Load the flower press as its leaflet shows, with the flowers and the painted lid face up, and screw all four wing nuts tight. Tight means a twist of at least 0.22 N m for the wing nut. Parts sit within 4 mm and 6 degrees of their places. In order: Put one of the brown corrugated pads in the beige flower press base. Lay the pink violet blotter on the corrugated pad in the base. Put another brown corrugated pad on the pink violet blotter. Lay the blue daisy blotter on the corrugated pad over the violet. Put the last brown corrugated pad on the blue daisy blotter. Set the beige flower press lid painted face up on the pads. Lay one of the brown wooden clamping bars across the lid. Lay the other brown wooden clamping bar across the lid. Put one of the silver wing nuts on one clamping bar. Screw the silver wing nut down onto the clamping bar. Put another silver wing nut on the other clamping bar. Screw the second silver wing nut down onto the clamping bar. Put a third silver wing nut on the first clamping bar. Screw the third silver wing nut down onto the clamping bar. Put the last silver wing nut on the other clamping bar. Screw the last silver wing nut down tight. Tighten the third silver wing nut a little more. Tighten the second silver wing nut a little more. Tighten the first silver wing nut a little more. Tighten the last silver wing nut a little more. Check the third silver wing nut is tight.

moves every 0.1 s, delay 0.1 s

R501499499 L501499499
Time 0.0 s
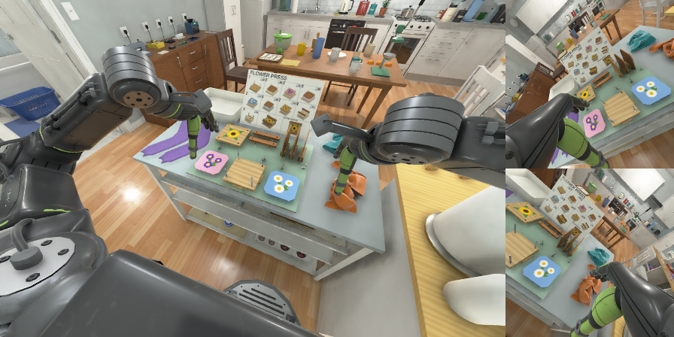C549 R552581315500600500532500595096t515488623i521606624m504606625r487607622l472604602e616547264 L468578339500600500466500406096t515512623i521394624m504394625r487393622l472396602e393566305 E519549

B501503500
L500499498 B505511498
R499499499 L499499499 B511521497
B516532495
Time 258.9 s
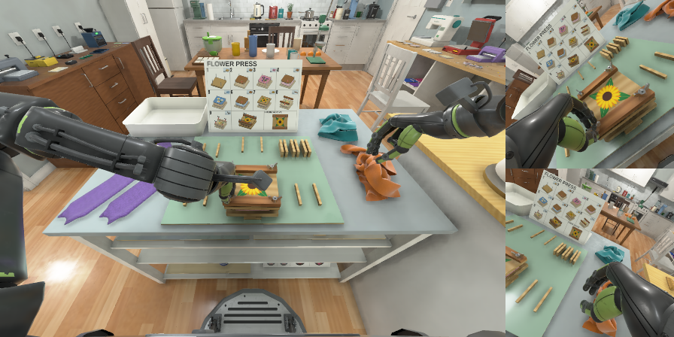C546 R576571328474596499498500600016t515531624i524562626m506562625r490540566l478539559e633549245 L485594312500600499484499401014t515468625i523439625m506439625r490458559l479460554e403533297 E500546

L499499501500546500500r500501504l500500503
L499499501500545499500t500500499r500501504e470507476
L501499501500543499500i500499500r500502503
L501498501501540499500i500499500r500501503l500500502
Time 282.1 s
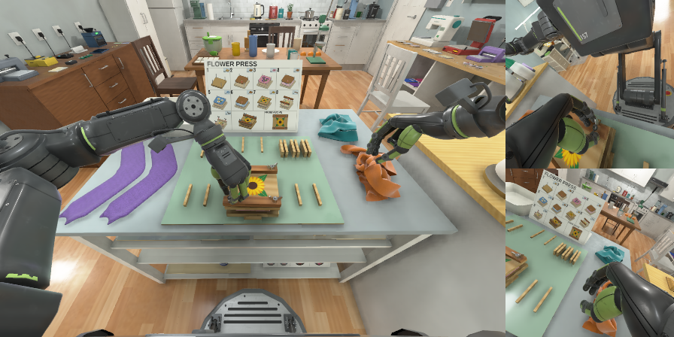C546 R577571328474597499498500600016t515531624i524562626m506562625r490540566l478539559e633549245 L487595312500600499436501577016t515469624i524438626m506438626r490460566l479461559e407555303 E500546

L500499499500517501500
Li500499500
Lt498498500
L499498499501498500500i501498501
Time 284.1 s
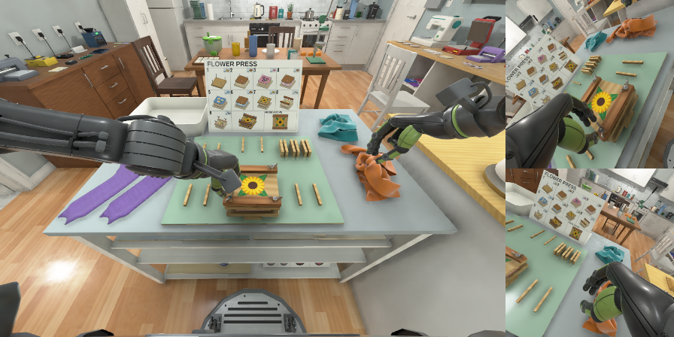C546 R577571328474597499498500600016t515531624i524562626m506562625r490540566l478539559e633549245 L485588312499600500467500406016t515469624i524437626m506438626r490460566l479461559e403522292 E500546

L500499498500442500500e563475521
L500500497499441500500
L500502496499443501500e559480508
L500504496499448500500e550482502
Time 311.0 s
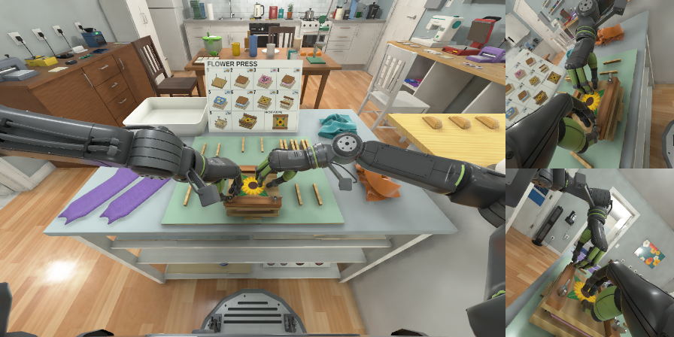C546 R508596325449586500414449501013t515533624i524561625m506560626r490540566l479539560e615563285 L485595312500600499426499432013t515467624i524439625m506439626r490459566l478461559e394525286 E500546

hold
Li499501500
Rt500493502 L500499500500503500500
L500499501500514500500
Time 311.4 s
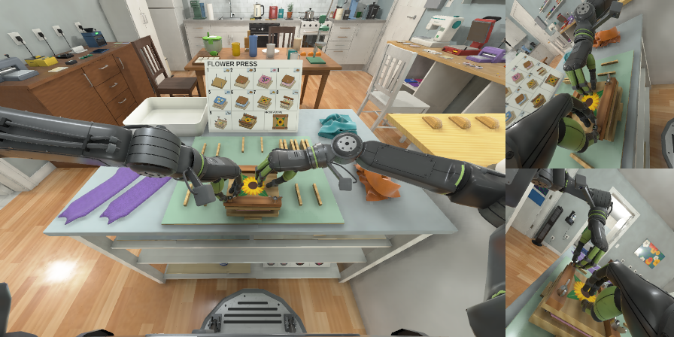C546 R508596325449586500414449501013t515533624i524561625m506560626r490540566l479539560e615563285 L485595312500600499425499434013t515467625i523439626m506439626r490459566l478461559e393525285 E500546

L500499501500524500500i500502499
Rt500493501 L501499501500527500500e496506500
L501498502501525500500
L501498501501515499500
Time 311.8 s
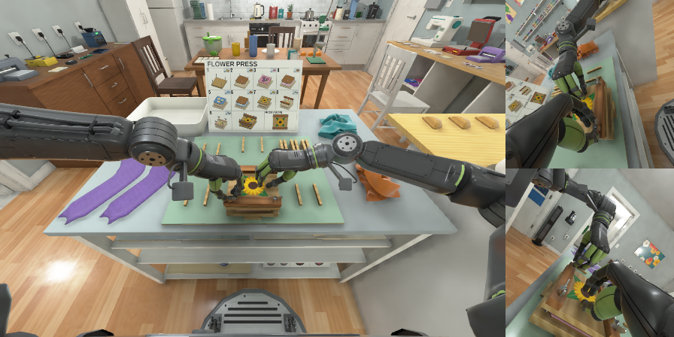C546 R508596325449586500414449501013t515533624i524561625m506560626r490540566l479539560e615563285 L485596313499600499408499461012t515467625i523439625m506439626r490459566l478461559e392528285 E500546

L501498501500505499500
Lt497495498
Li500502500
L501499501500504500500
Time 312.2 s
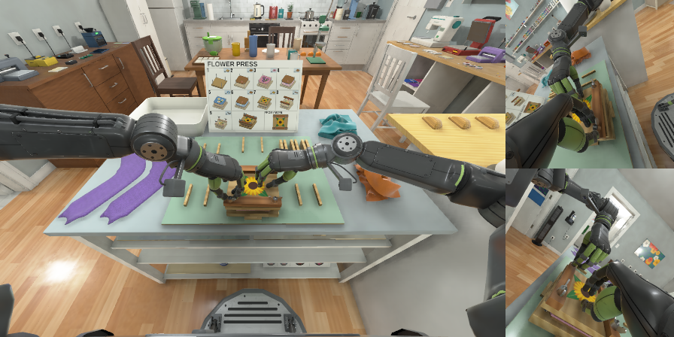C546 R508596325449586500414449501013t515533624i524561625m506560626r490540566l479539560e615563285 L486595313500600499405500469012t515467624i523440625m506439626r490459566l478461559e391530285 E500546

L501499501500514500500
Rt499494501 L501498501500523500500
L502498501500527500500
Rt499494502 L502498500500524500500t496496499e507512511
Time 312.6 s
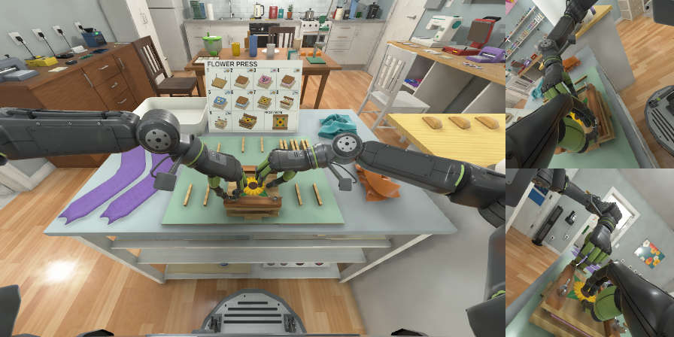C546 R508596325449586500414449501013t515533624i524561625m506560626r490540566l479539560e615563285 L486596313500600499400500497012t516467624i524440626m506439626r490459566l478461559e392536289 E500546

L502498500500514499500
hold
hold
Rt499494501 L501499500500511500500
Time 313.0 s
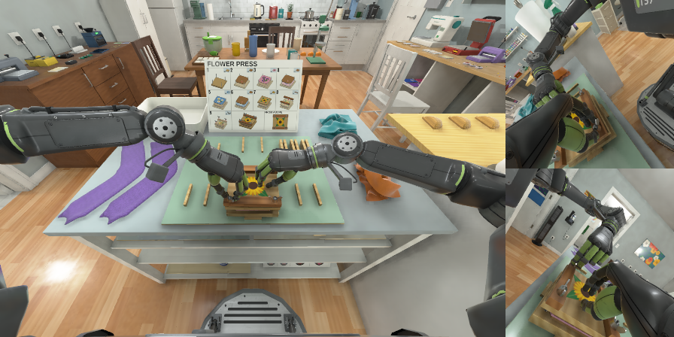C546 R508596325449586500414449501012t515533625i524561625m506560626r490540566l479539560e615563285 L486595313500600499400500509012t515467624i524440625m506439626r490459566l478461559e393537290 E500546

L502499500500521500500
L502499500500525500500i500501499
L502498500500524500500e514506513
L502498500500515500500t496496498
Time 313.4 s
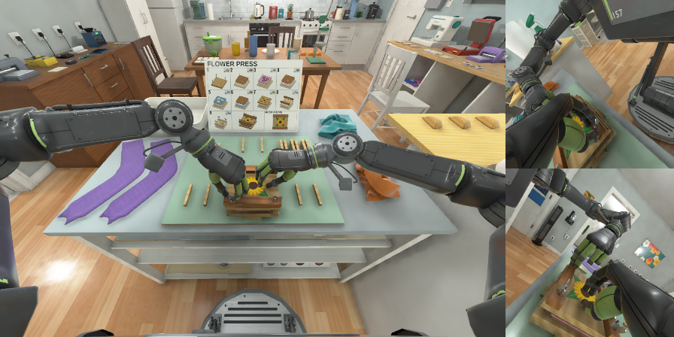C546 R508596325449586500414449501012t515533625i524561625m506560626r490540566l479539560e615563285 L486595313500600499409500540012t515466624i524439625m506439626r490459566l478461559e397541295 E500546

hold
hold
hold
L502498500501511500500t495497499
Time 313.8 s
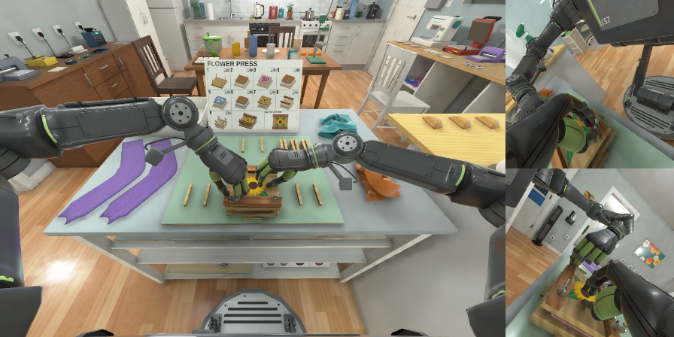C546 R508596325449586500414449501012t515533625i524561625m506560626r490540566l479539560e615563285 L486595313500600499410500545012t515466624i524439625m506439626r490459566l478461559e398541296 E500546

Rt498493501 L502498499501521500500
L503498499500525500500i500502500
L502498499500524500500e520501513
L502498500500515500500
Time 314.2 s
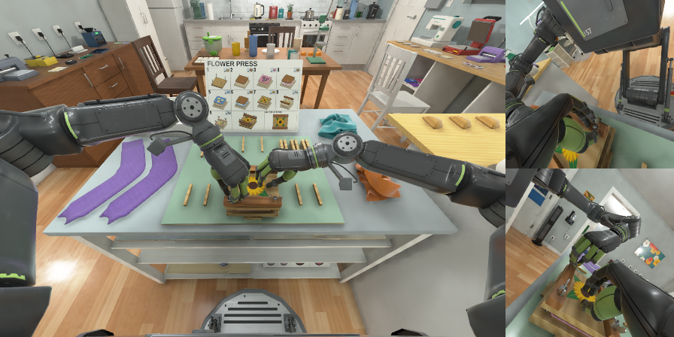C546 R508596325449586500414449501012t515533624i524561625m506560626r490540566l479539560e615563285 L487595313500600500427500568012t515467624i524439625m506439626r490459566l478461559e403543299 E500546

hold
hold
L502498499500510500500
L502499499500520500500t496497500
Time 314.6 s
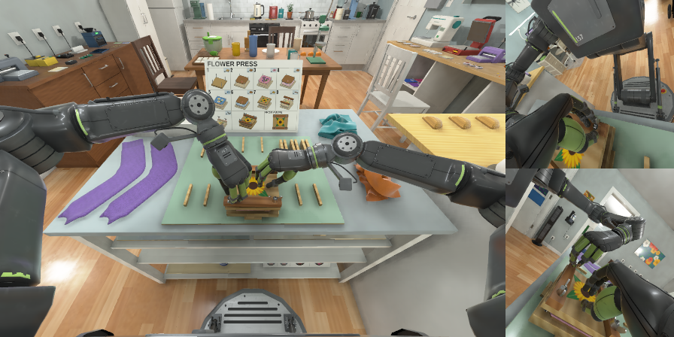C546 R508596325449586500414449501013t515533624i524561625m506560626r490540566l479539560e615563285 L487595313500600500434500575012t515466624i524439626m506439626r490459566l478461559e406543301 E500546

L502499499500524500500
Rt498494501 L502498498500523500500e519500509
L502499498500515500500t496498499i499503499
hold
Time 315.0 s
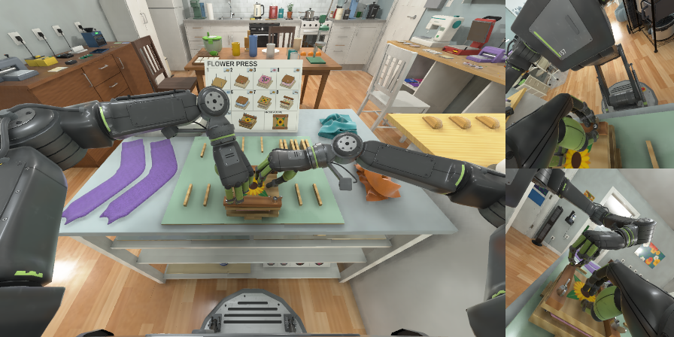C546 R508596325449586500414449501012t515533624i524561625m506560626r490540566l479539560e615563285 L487595313500600500461500592012t515466625i524439626m506439626r490459566l478461559e413544305 E500546

hold
Lt496499499
L501498499500496500500
L501493500500476500500t497499499
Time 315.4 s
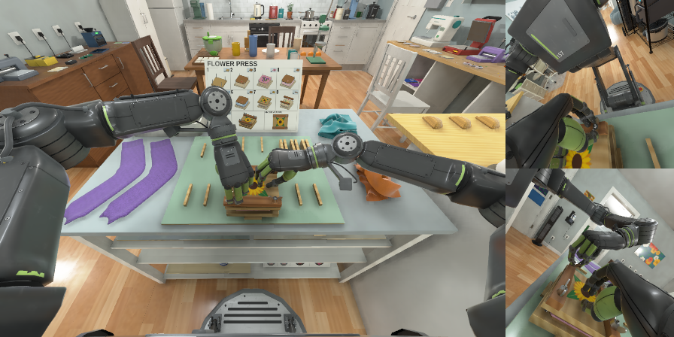C546 R508596325449586500414449501012t515533624i524561625m506560626r490540566l479539560e615563285 L487595312500600500462500593012t515467624i523439625m506439626r490459566l478461559e414544306 E500546

L501488501500453500500e466488480
L499486500500443500500i501500500e457483471
L497488499500442499500t501500500i501498501e459481467
L497491499500446499500t503501501e468480469
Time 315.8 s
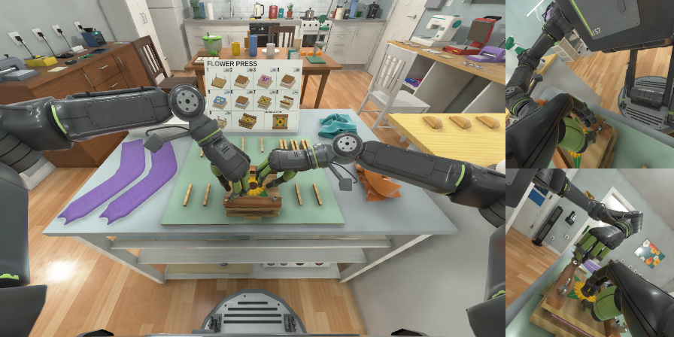C546 R508596325449586500414449501012t515533624i524561625m506560626r490540566l479539560e615563285 L487591313499600500408499539011t512466624i524441625m506439626r490459566l478461559e398538295 E500546

L498494499500450499500e478475472
Rt499494501 L499496499500456499500e488472476
L499497499500461499500e497467479
L498498498500465500500
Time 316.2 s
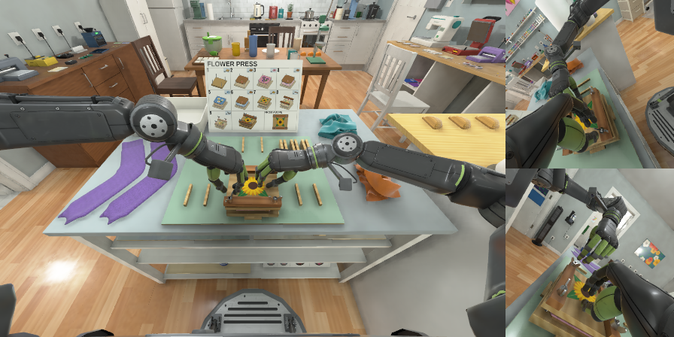C546 R508596325449586500414449501012t515533624i524561625m506560626r490540566l479539560e615563285 L486589313500600499402499480012t514467625i524440626m506439626r490459566l478461559e392529286 E500546

L498498498500466500500
L499499498500465500500e510478495
L499500499500465500500e509494506
L499500499500465500500e509507515
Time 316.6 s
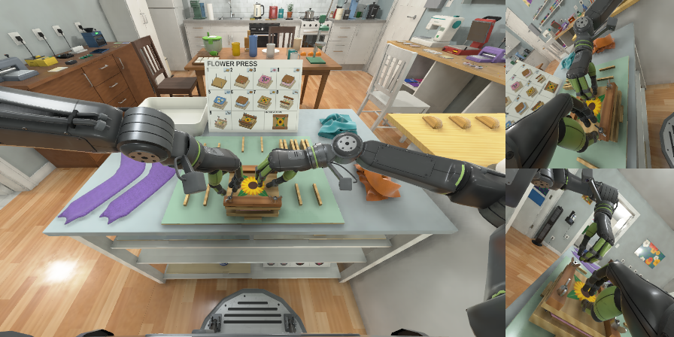C546 R508596325449586500414449501012t515533624i524561625m506560626r490540566l479539560e615563285 L485589312499600499429499430012t515467625i524440626m506439626r490459566l478461559e395518282 E500546

L499500499500460500500e516513524
Rt499494502 L499499498500452500500e532503528
L500499498500446500500
L501499497500444501500e561476521
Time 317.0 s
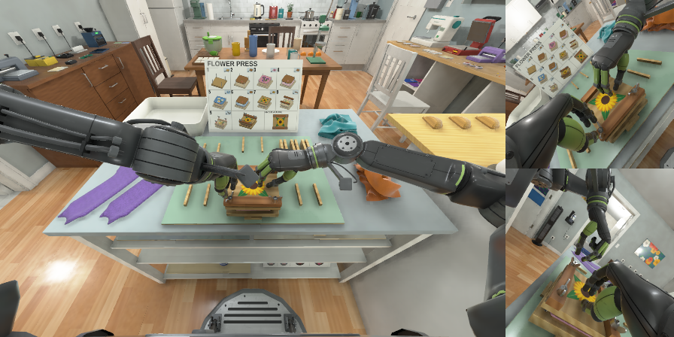C546 R508596325449586500414449501012t515533624i524561625m506560626r490540566l479539560e615563285 L485589312500600499489499401012t515467625i524440626m506439626r490459566l478461559e408518292 E500546

L501499497500443501500e564474514
L501499497500444500500e559479508
L500500497500450500500
L500503497499460500500
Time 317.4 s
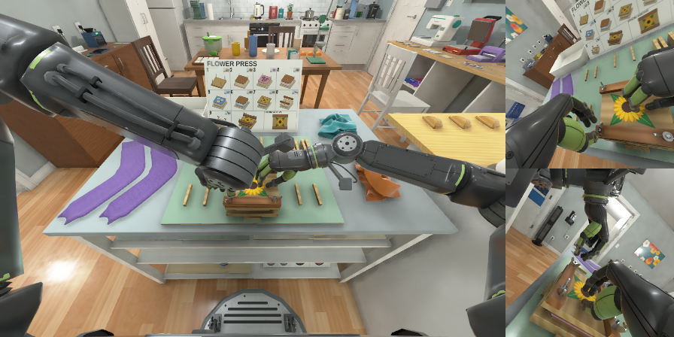C546 R508596325449586500414449501011t515534624i524561625m506560626r490540566l479539560e615563285 L485589311501600500564499423012t515467625i524440626m506439626r490459566l478461559e431510297 E500546

L500508498499474500500
L499514499499488501500
Rt499492501 L498515500499506501500
L496510500499525501500e486501499
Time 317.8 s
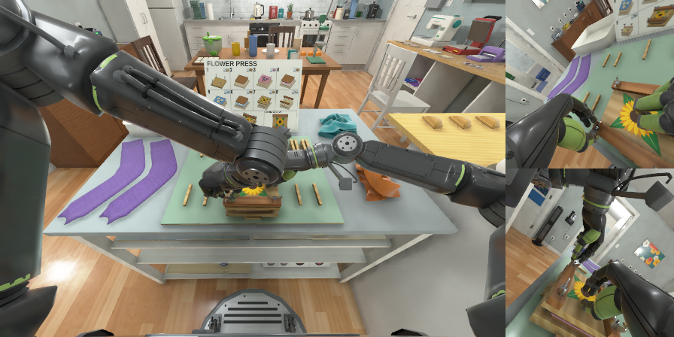C546 R508596325449586500414449501011t515534624i524561625m506560626r490540566l479539560e615563285 L485594311500600498577499436012t515467625i524440626m506439626r490459566l478461559e436513300 E500546

L495504499500538501500
Rt498492501 L498499500501543499500e463507496
L501498501500543499500
L500499502500542499500
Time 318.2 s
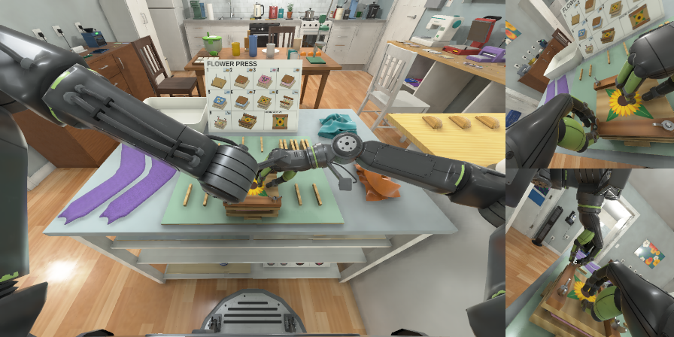C546 R508596325449586500414449501013t515533624i524561625m506560626r490540566l479539560e615563285 L485595312499600498528499404014t515468625i524439626m506439626r490459566l478461559e423515298 E500546

L500499501501533499500
L500499500501516500500i500501499
L501499499500504500500t499498499
hold
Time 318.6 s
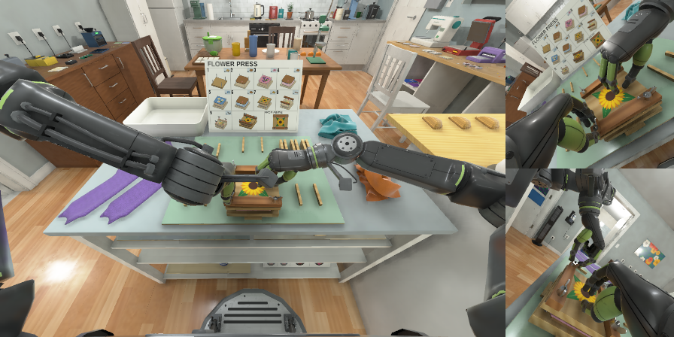C546 R508596325449586500414449501013t515533624i524561625m506560626r490540566l479539560e615563285 L485595312499600499498499400015t516469625i524438626m506439626r490459566l478461559e414518296 E500546

Rt499494502 Lt498497499
Lt498497499i500502500
L501499500500506500500
L501499500500517500500t498497499
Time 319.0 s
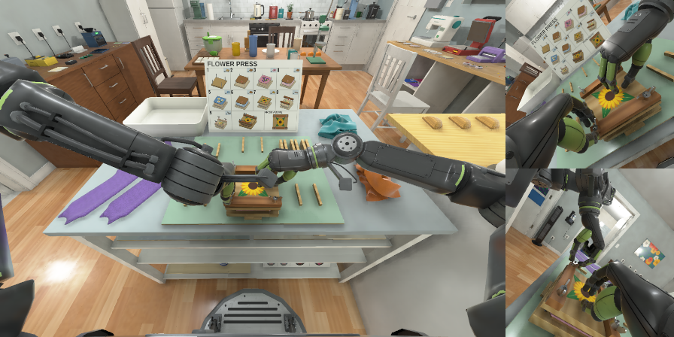C546 R508596325449586500414449501012t515533624i524561625m506560626r490540566l479539560e615563285 L485595312499600499497499400014t515468625i524438626m506439626r490459566l478461559e413518296 E500546

L500499500500525499500i500502499e472508488
L500499501500528499500t499496499i500502499
L500498501500522500500i500502499
L500498500500511500500
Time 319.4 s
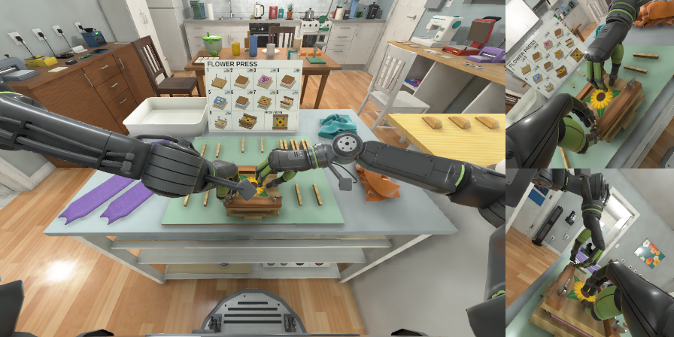C546 R508596325449586500414449501012t515533625i524561625m506560626r490540566l479539560e615563285 L485595312500600499462499407014t515468624i523439625m506439626r490459566l478461559e404521292 E500546

Lt498495499
hold
hold
L501499500500512500500
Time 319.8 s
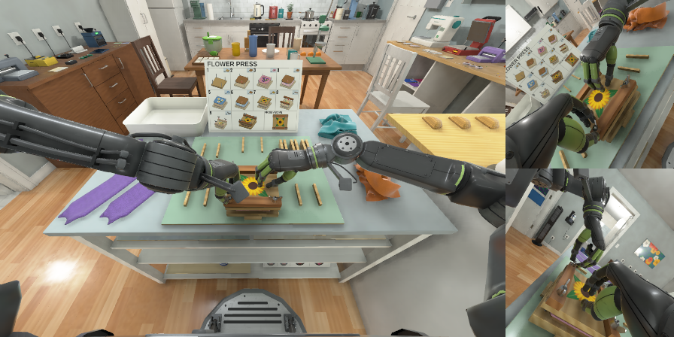C546 R508596325449586500414449501012t515533625i524561625m506560626r490540566l479539560e615563285 L485595312500600499458499409014t515468625i523439625m506439626r490459566l478461559e401523290 E500546

L501499501500523500500t498494499i500503500
L500499501500528499500e483509488
Rt499493501 L500499500500526499500t498493498
L500499500500516499500
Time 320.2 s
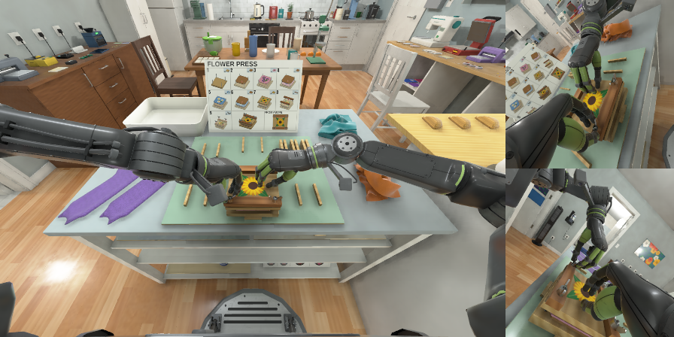C546 R508596325449586500414449501012t515533625i524561625m506560626r490540566l479539560e615563285 L485595313500600499431499428014t515468625i524440626m506439626r490459566l478461559e395525287 E500546

L500499500500506500500
Li500502499
hold
L501499500500502500500
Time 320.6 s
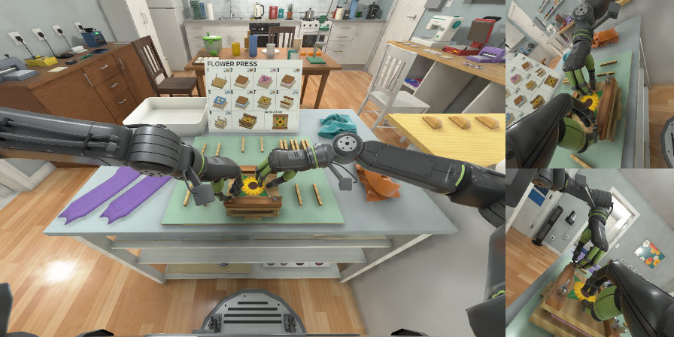C546 R508596325449586500414449501012t515533624i524561625m506560626r490540566l479539560e615563285 L485595312500600499425499434013t515468625i524439626m506439626r490459566l478461559e393526286 E500546

L501499500500512500500t498493498i500502499
L501499501500522500500
L501499501500527499500
L502499501500527499500
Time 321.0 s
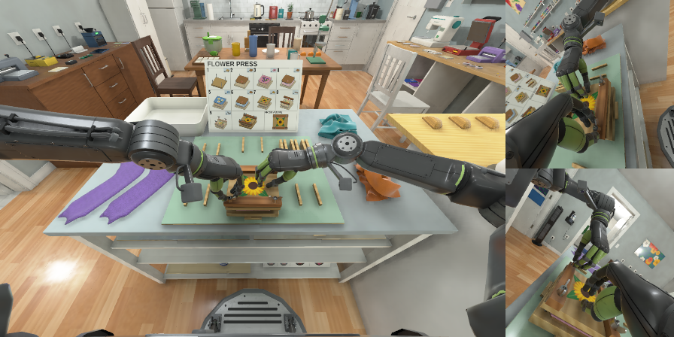C546 R508596325449586500414449501013t515533624i524561625m506560626r490540566l479539560e615563285 L486595313499600499410499457013t515468625i524440625m506439626r490459566l478461559e392529286 E500546

Rt499494501 L501499500500517499500t498493497e499506502
L501498500i500502499
hold
L501498500500501500500t497492498
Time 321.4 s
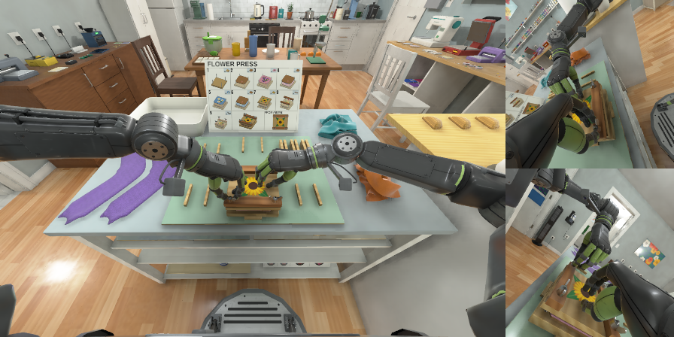C546 R508596325449586500414449501013t515533624i524561625m506560626r490540566l479539560e615563285 L486595313500600499405500470013t516468624i524440625m506439626r490459566l478461559e391531286 E500546

hold
L501498500
Rt499495501
L501499500500502500500
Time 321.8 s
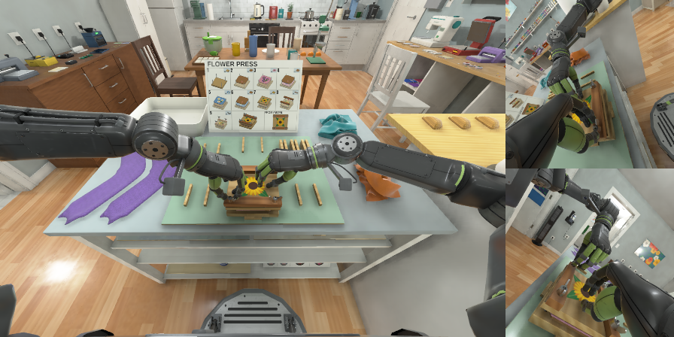C546 R508596325449586500414449501013t515533624i524561625m506560626r490540566l479539560e615563285 L486595313500600499404500471013t515467624i524440625m506439626r490459566l478461559e391531286 E500546

L501499500500512500500i499502500
L502498500500522500500
Rt499495501 L502498500500527500500t497492498
L503499500500527500500
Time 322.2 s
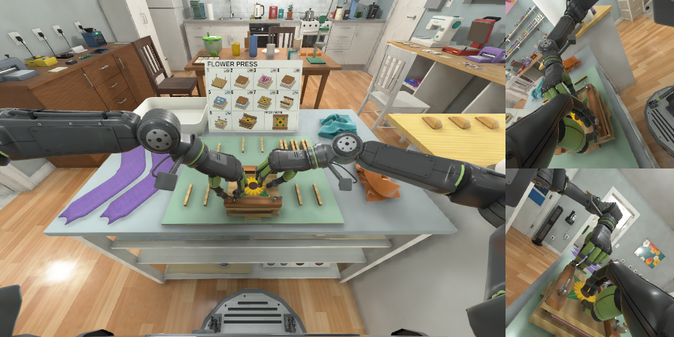C546 R508596325449586500414449501013t515533624i524561625m506560626r490540566l479539560e615563285 L486595313500600499400500497013t515467624i523439625m506439626r490459566l478461559e392536289 E500546

L502499500500517499500
L502498500500507499500
hold
hold
